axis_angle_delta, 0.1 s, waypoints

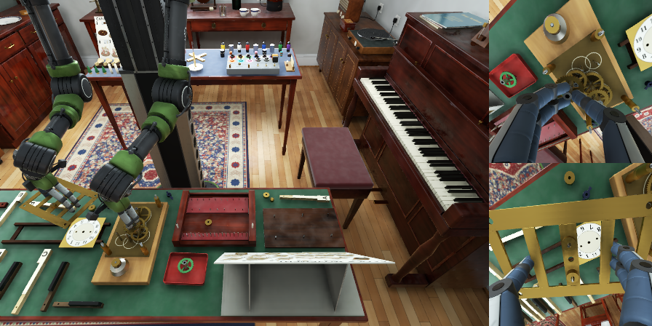R 446 -230 948, 0 0 -100, 40 92 0, 109, tips 0 -63 146, 12 63 147, -12 63 147. L 533 35 953, 3 4 -100, -63 -77 -5, 0, tips 0 9 145, 12 -10 146, -12 -7 146. Base. Camera 980 401 1655, -71 0 -71, 1 100 -1

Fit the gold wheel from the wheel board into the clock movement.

right position: 0.0 0.1 0.2; rotation: 0.01 -0.94 -0.35 0.5; gripper: 9.5; thumb: 0.0 3.4 0.1; index: 0.0 -2.7 0.2; middle: 0.0 -2.8 0.2
left position: 0.4 -3.2 -0.6; rotation: -0.07 -0.03 -1.00 4.1; gripper: 0.0; thumb: 0.0 -0.4 -0.1; index: 0.0 0.5 -0.2; middle: 0.0 0.0 0.0
base: 0.0 -0.1 0.0
